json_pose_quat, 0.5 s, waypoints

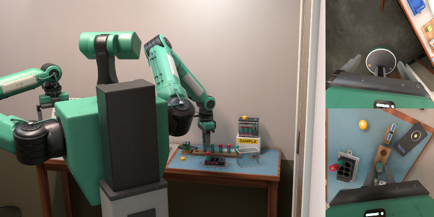R 456 -579 54, 1 0 -100, 99 -17 1, 29. L 463 108 280, 0 0 -100, 0 -100 0, 110. Camera -1248 378 806, 88 -38 -28, -41 -91 -5
{"right": {"position": [0.456, -0.579, 0.054], "rotation": [0.001, 0.765, 0.644, 0.003], "gripper": 0.029}, "left": {"position": [0.463, 0.108, 0.280], "rotation": [0.001, -1.000, 0.000, 0.001], "gripper": 0.110}}

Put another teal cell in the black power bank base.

{"right": {"position": [0.457, -0.579, 0.056], "gripper": 0.000}, "left": {"position": [0.463, 0.107, 0.280], "rotation": [0.001, -1.000, -0.001, 0.001]}}
